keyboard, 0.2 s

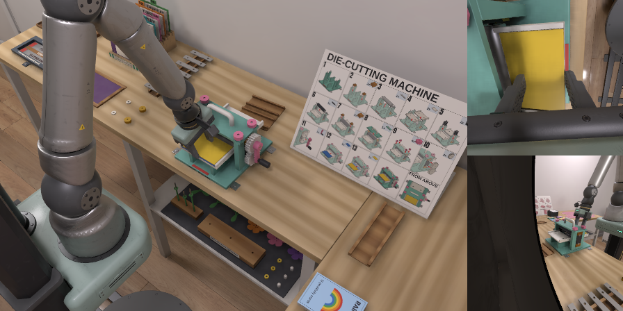R -128 887 839, 14 97 18, -61 22 -76, 52. Camera 981, -4 74 67, 100 5 0

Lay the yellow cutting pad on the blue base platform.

> a11 r22 s13 z38
